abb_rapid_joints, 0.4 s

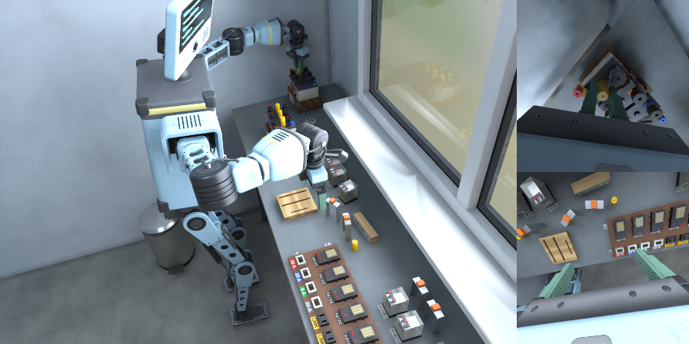R joints 1 108 8 119 106 -81 30, 333 -435 251, 0 1 -100, 0 -100 -1, 110. L joints 102 44 -105 42 -79 83 -154, 572 513 160, 0 0 -100, 49 -87 0, 19. Torso joints 512. Base. Camera 96 -1275 1113, 7 76 -65, 96 -22 -15
T_ROB_R: MoveAbsJ [1.0,108.5,8.1,118.8,106.5,-80.7,30.1], vmax, fine, tool0;
T_ROB_R: g_MoveTo 110.0;
T_ROB_L: MoveAbsJ [101.8,44.4,-104.7,41.9,-79.3,83.1,-153.8], vmax, fine, tool0;
T_ROB_L: g_MoveTo 19.4;
Set_torso [511.9];
Set_base [0.0,0.0,0.0];

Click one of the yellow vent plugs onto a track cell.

T_ROB_R: MoveAbsJ [0.4,108.7,8.3,118.8,106.5,-80.4,30.1], vmax, fine, tool0;
T_ROB_L: MoveAbsJ [101.7,44.1,-104.6,41.4,-79.2,83.3,-154.0], vmax, fine, tool0;
T_ROB_L: g_MoveTo 30.6;
Set_base [0.0,-0.1,0.0];
